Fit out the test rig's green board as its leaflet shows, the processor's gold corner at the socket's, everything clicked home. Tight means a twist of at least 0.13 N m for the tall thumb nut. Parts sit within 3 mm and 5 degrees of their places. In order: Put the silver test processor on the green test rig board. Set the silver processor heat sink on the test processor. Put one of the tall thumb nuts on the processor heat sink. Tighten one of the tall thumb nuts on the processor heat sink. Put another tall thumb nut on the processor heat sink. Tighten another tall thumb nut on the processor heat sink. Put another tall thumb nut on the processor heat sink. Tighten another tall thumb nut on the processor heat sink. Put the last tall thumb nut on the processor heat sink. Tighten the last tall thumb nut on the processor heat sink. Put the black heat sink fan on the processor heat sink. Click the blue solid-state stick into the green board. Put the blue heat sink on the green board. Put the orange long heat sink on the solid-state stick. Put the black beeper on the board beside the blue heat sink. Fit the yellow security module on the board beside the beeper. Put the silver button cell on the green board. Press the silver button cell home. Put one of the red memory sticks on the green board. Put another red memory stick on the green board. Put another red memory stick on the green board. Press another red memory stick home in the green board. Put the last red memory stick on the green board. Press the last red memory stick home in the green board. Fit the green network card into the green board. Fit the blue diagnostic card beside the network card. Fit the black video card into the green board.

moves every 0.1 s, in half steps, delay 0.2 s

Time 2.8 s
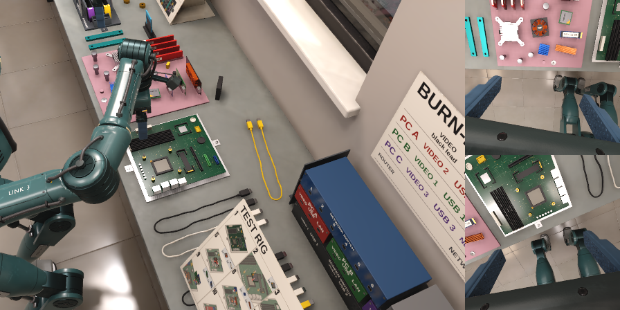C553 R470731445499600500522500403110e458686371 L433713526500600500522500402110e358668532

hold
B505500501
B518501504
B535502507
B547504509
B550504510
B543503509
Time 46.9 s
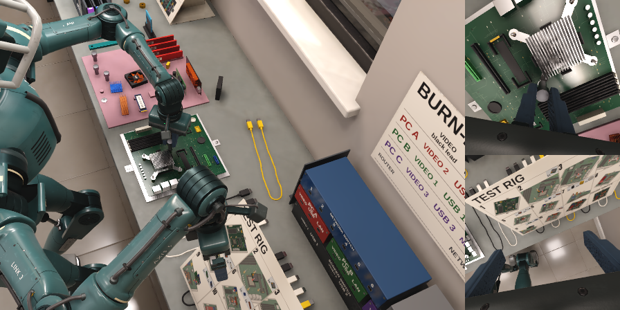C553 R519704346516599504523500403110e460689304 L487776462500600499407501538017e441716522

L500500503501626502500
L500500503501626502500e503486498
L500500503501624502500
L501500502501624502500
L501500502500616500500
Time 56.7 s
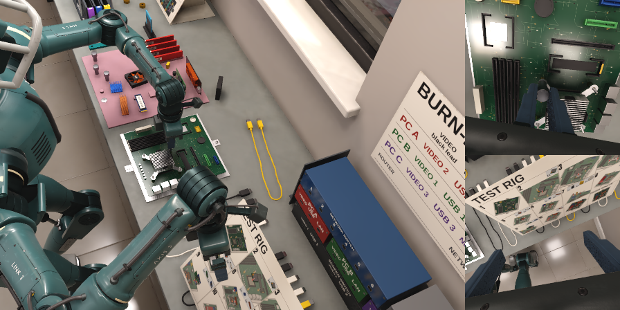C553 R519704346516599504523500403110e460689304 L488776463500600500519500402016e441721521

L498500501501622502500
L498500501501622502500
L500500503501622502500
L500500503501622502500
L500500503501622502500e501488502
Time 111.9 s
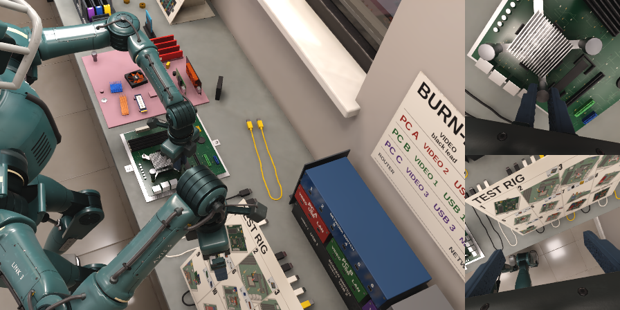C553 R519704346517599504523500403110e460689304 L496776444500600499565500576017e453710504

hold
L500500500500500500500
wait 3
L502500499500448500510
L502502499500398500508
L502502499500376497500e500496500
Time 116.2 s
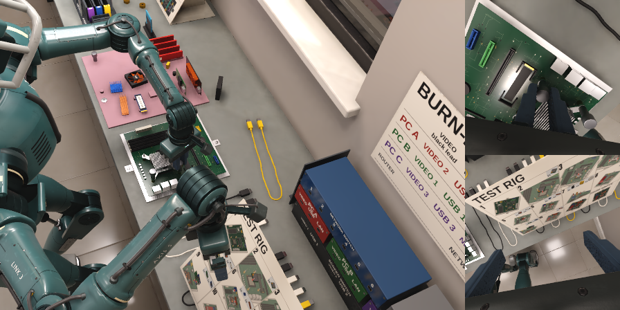C553 R519704346517599504523500403110e459688304 L496777444500600500423500437017e453711504

L502498499500624500500e502494499
L502498499500626500500
L502498499501626502500
L502498499501626502500e502498496
L502498499500624500500
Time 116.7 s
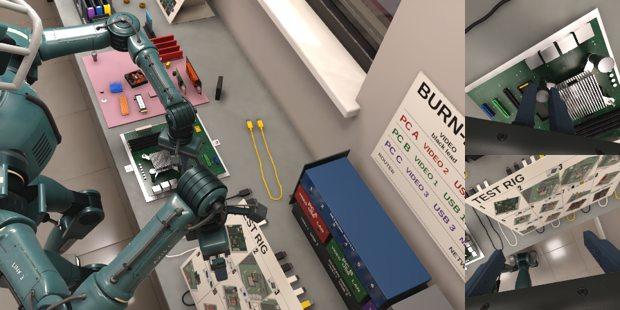C553 R519704346516599504523500403110e460689304 L496777444501600500409500542017e453710504

L502498499500624500500
L500498500501626502500e500496500
L500498500501626502500
L500498500501626502500
L500498500501616502500
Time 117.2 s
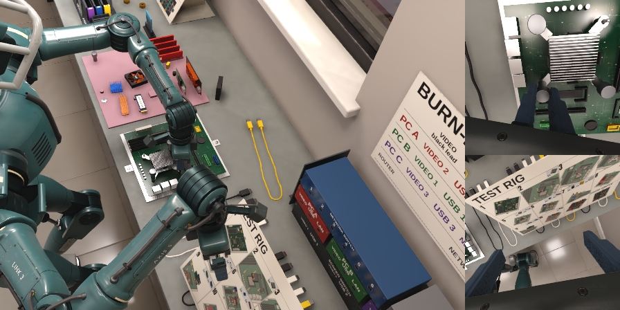C553 R519704346516599504523500403110e460689304 L496777444501600500498500600017e453710504

L500498500500574500500e500498500
L500498500500530500500
hold
hold
hold
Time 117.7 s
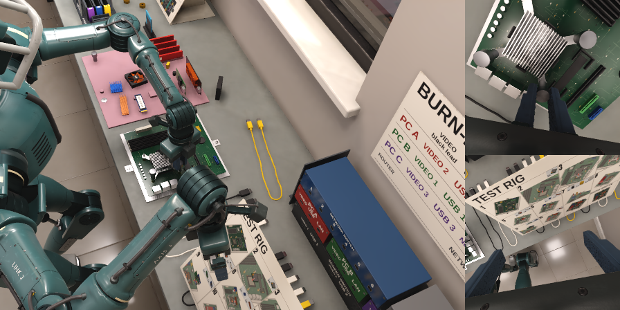C553 R519704346517599504523500403110e460689304 L496777444500600499569500572017e453711505

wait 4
L500496500500450500510
L500496500500402500508e500498500
L500498500500380500500
L500502500500378500500e500496500
L500502500500376500500
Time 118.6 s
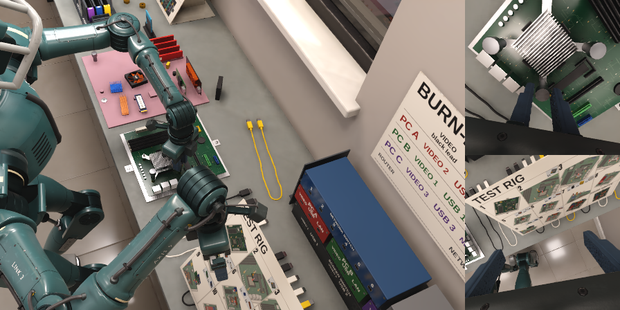C553 R519704346517599504523500403110e460689304 L496776444500600499542500591025e453711505

L500500500502378499500
L500498500502378499500e502498496
L500500500500378500500
L500500500499376498500e500498500
L500502500499376498500
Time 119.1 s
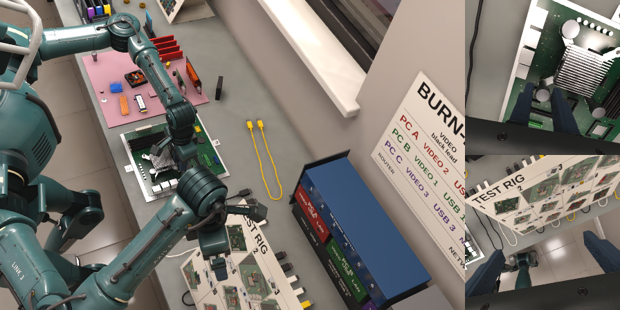C553 R519704346517599504523500403110e460689304 L496776444501600501438500579025e453710504

L500500500500378500500e500494500
L500500500500378500500
L500498500500378500500
L500498500500378500500e500498500
L500500500500376500500
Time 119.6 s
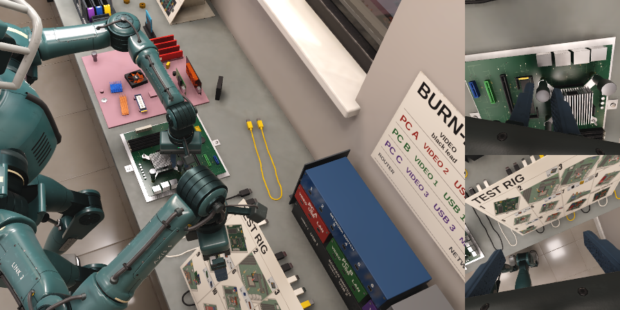C553 R519704346516599504523500403110e460689304 L496776444500600501402500481025e453710504

L500500500500376500500
L499500498499378498500e502498499
L500500500502378499500
L500498500500378500500
L500500500499376498500
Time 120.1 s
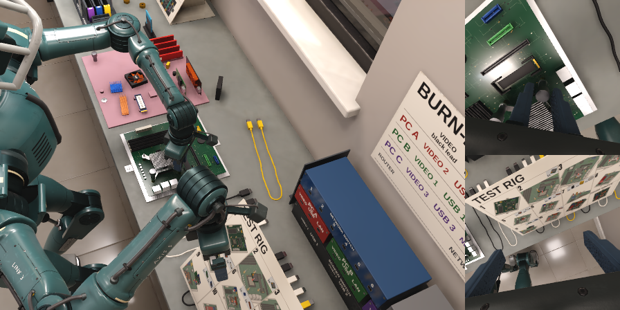C553 R519704346517599504523500403110e460689304 L496776444499600500473500404025e453710504

L498500501499376498500e500496503
L500500500500378500500
L500498500500378500500
L500500500500394500475
L500500500500474500500e500494500
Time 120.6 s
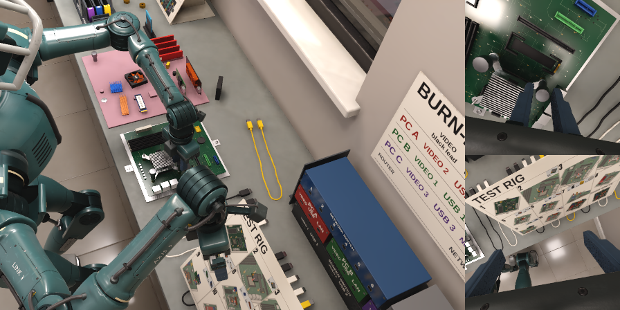C553 R519704346516599504523500403110e460689304 L496776444500600500574500432025e453710504

L500500500500564500500
L500500500500612500500
L500500500500622500500
L500500500500624500500e500496500
L500500500500624500500
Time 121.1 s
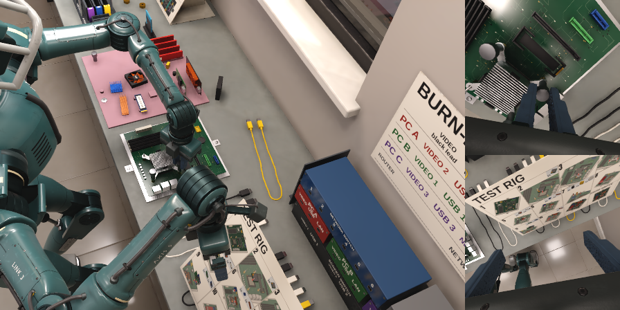C553 R519704346517599504523500403110e460689304 L496776444499600500574500432017e453710504

L500500500501624502500
L500500500501622502500
L500500500501622502500e502498496
L500500500501624502500
L500500500501624502500
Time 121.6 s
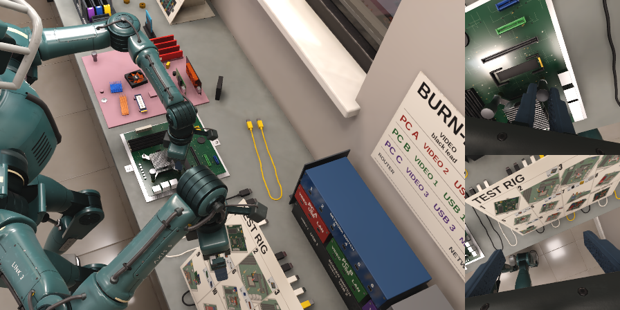C553 R519704346517599504523500403110e460689304 L496776444500600500473500404017e453710504

L500500500501622502500e500496500
L501500502501622502500
L501500502501624502500
L501500502501624502500
L501500502501622502500e500494500
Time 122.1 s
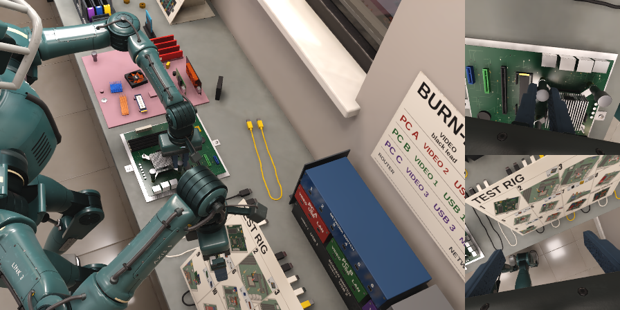C553 R519704346516599504523500403110e460689304 L496776444500600500402500481017e453710504

L501500502501622502500
L503500500501624502500
L503500500501624502500
L503500500500622500500e500498500
L503500500500622500500
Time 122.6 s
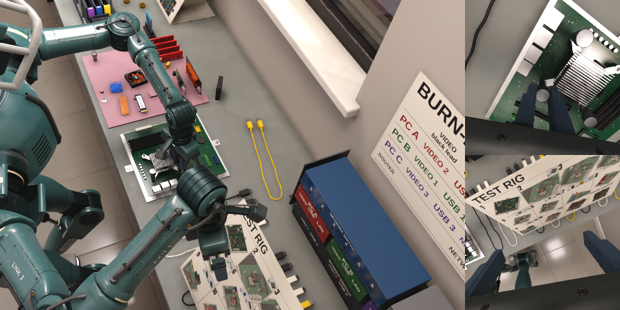C553 R519704346517599504523500403110e460689304 L496776444500600500439500579017e453710504

L502500499500622500500
L502500499500624500500e500500500
L502500499501616502500
L502500499500576500500
hold
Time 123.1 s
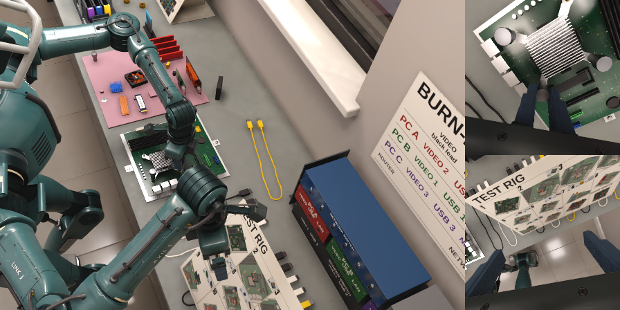C553 R519704346517599504523500403110e460689304 L496776444500600499542500591017e453710505

hold
hold
L500500500500502500511
hold
hold
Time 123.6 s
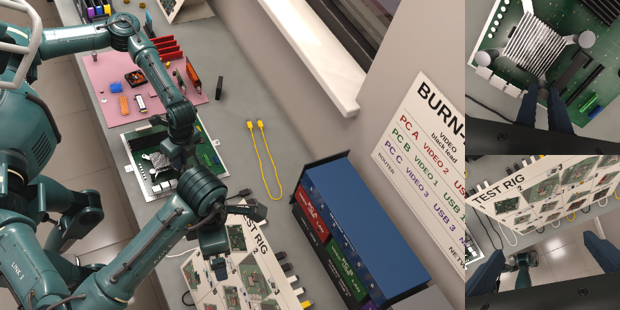C553 R519704346517599504523500403110e460689304 L496776444500600499569500572015e453711504

hold
L498496501
L496482508
L488466520500494500500
L469460545500470500500
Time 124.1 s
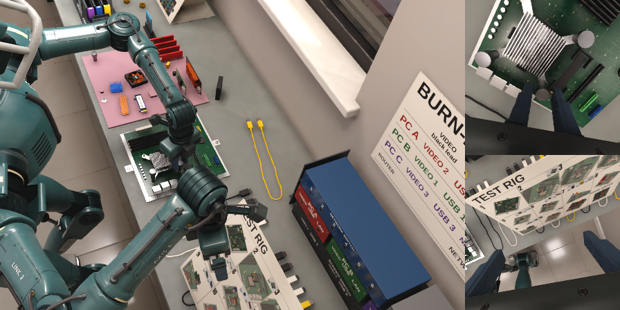C553 R519704346516599504523500403110e460689304 L496776444500600499570500572026e453710505

L448464571500448500505e455468576
L434474594500432500500
L425480606501426502500
L422488611500424503500
L422492611498424501500
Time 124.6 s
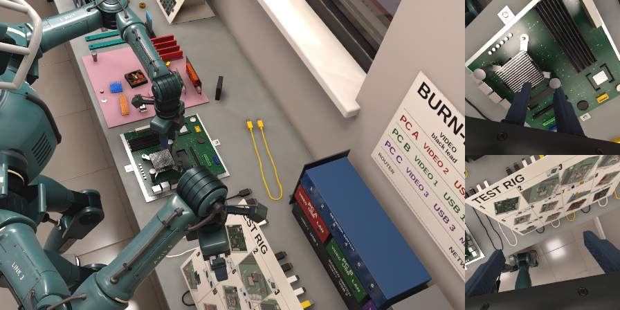C553 R519704346516599504523501403110e460689304 L484767460501600500537500593031e444704519

L420496613501424502500e386494581
L420498613501424502500
L419502611500422503500
L419502614500422503500
L419506614501424502500
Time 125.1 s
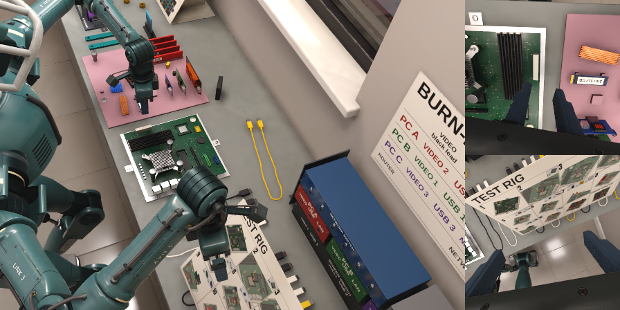C553 R519704346516599504523500403110e460690304 L464765489501600499470501595031e415704542

L422508611501424502500e358510519
L422508611501424502500
L422508611501424502500
L420512613501426502500
L422514611501426502500
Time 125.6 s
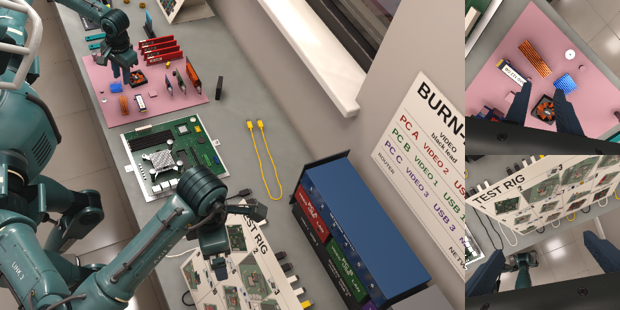C553 R519704346517599504523500403110e460689304 L443767518501600499416501554031e378707550

L422516611501424502500
L424518610500424500500
L429520601502426499500e431512467
L438522589503430500500
L455524563501450502500
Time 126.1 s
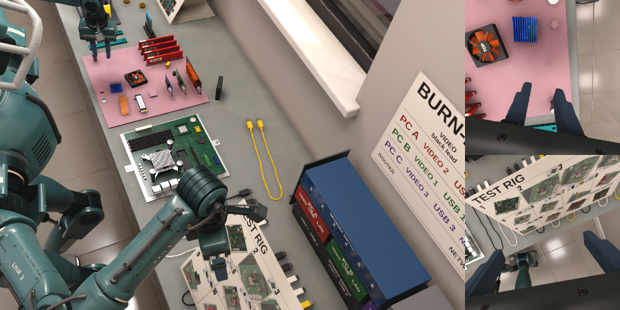C553 R519704346516599504523500403110e460689304 L423771547501600499401501488031e350711543

L472524539501474502500
L488514517
L496506505500498500500
L502502499500500500500
L502500499
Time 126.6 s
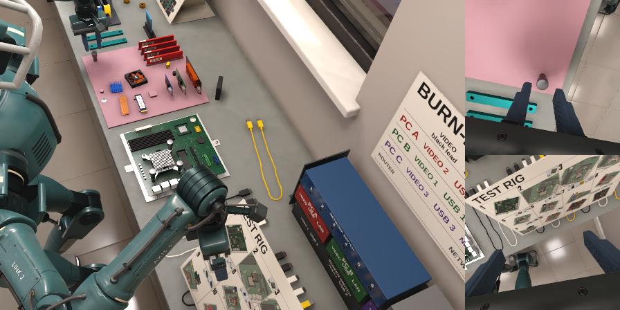C553 R519704346517599504523500403110e460689304 L414776559501600500409501458031e342712539

hold
hold
L500518500
L502534499
L500538500
L500532500
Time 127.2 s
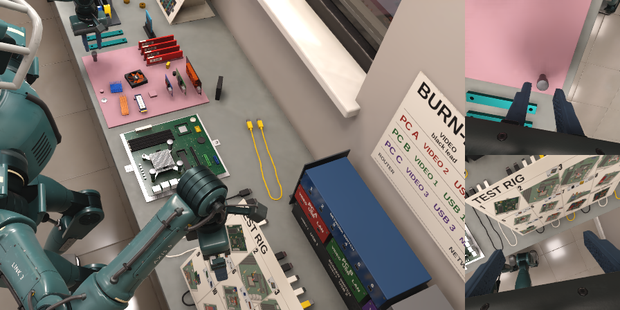C553 R519704346517599504523500403110e460689304 L415777559501600500409501458031e343712539

L500520500
hold
hold
L500498500500500500469
hold
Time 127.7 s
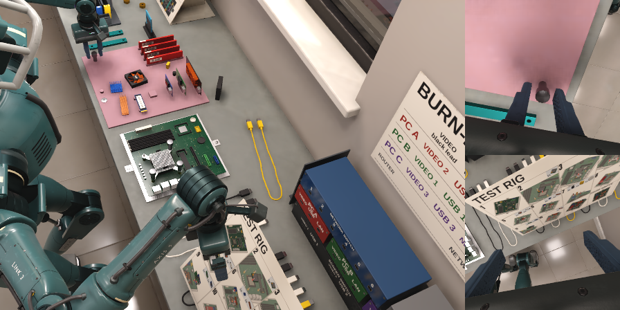C553 R519704346517599504523500403110e460689304 L415784559501600500409500458031e344711540

hold
hold
hold
hold
hold
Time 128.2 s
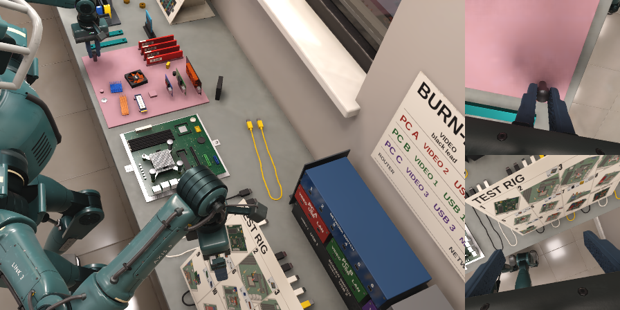C553 R519704346517599504523500403110e460689304 L415784559501600500409500458016e344711540

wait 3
L500502500
hold
hold
L505490491500492500500
L511476479500478500500
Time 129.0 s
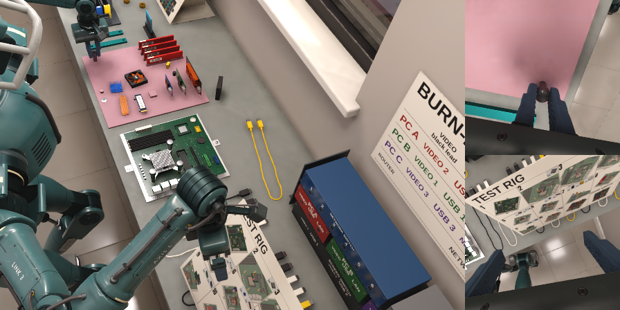C553 R519704346517599504523500403110e460689304 L415784559501600500409501458017e344711540

L526468452500454500500
L540470428500434500500e517506509
L550474408500422500500
L554476397500418500500
L556478390500418500500
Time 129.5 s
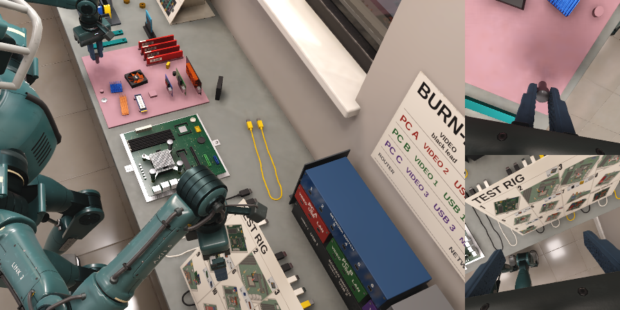C553 R519704346517599504523500403110e460689304 L420778550501600500425501433017e346711541

L557482387500418500500
L558484386499418498500
L557486387499418498500
L557486387499416498500e623484515
L558488386500416500500e638480504
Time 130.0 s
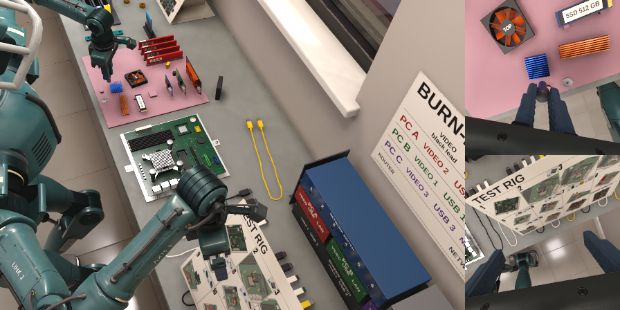C553 R519704346517599504523500403110e460689304 L434773522500600501488501401017e364709548

L558490386500418500500e643478492
L558490386499418498500
L558490386499416498500
L560492385497416500500
L560498385497418500500
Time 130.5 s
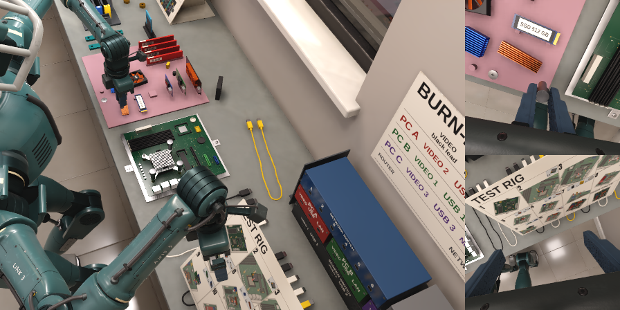C553 R519704346516599504523500403110e460690304 L449770492499600502558502418017e400705548

L560500388499418498500
L554504397499418498500
L546508413499424498500e578500431
L533514439499448498500
L522518463499472498500
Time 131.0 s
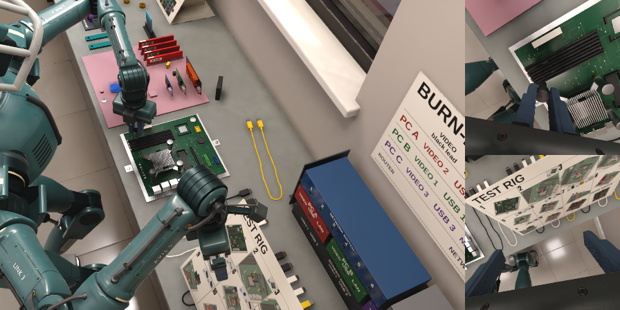C553 R519704346517599504523500403110e460690304 L464769463499600500598501478017e433704531

L511514484500488500500
hold
hold
hold
L500504503500500497500
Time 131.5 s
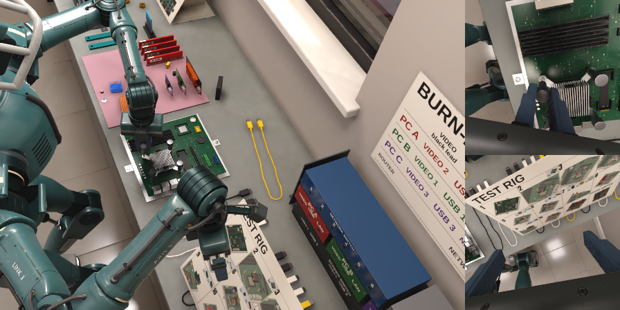C553 R519704346517599504523500403110e460689304 L469772454499600500600501504017e441705522

L500508503
L498512501
L500514500
L500514500
L500512500
L500508500
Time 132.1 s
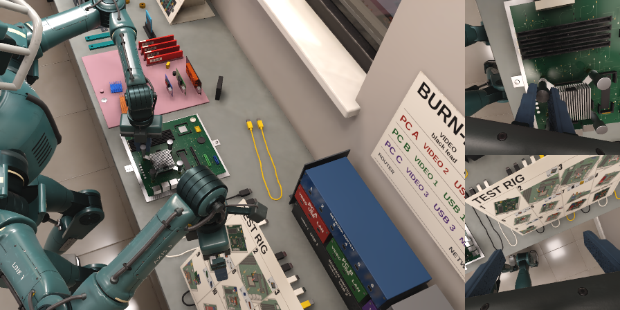C553 R519704346517599504523500403110e460689304 L469775454500600500600500504017e441706523

hold
hold
L500502500500550500500
L500502500500598500500
L500502500500622500500e500496500
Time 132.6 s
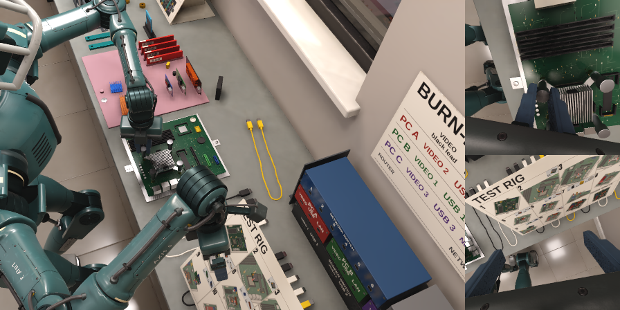C553 R519704346517599504523500403110e460689304 L469776454500600500600500504017e441707523

L500502500500624500500
L500502500500624500500e500494500
L500502500500624500500
L498502501500624500500e500496500
L498502501500626500500
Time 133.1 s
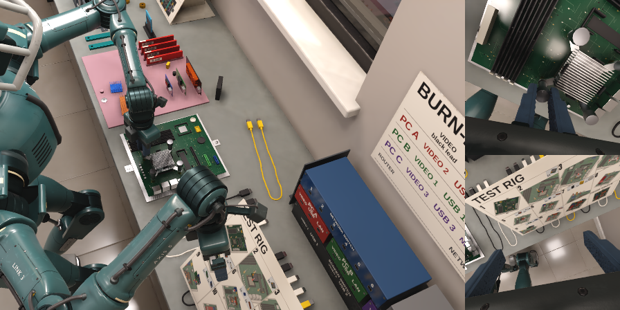C553 R519704346516599504523500403110e460689304 L469776454500600500558500418017e441706523

L498502501501624502500
L498502501501624502500e502494499
L498502501501624502500
L500502503501624502500
L500502503501624502500e500496500
